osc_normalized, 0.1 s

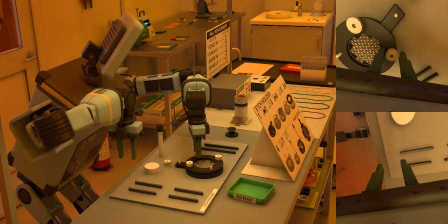R 355 -159 116, 1 0 -100, 100 10 1, 38. L 530 57 59, 0 0 -100, -52 86 -1, 33. Base. Camera 1175 -1488 832, -42 84 -34, 90 43 -5

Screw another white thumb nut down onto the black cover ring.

[0.000, 0.000, 0.000, 0.000, 0.000, 0.000, 0.31, 0.001, 0.000, -0.002, -0.012, 0.006, 0.358, 0.40, 0.000, 0.000, 0.000]
